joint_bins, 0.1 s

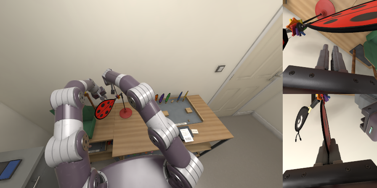R joints -32 52 -12 65 152 -37 -146, 662 111 477, 69 10 -72, -22 97 -8, 7. L joints 6 41 11 70 19 42 2, 632 203 349, 33 -18 -93, -31 91 -29, 12. Torso joints 855. Base. Camera 25 -12 935, 71 -12 -69, -17 -99 0

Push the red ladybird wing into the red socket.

128 128 128 129 128 128 128 0 128 128 128 128 128 128 128 32 128 128 128 128
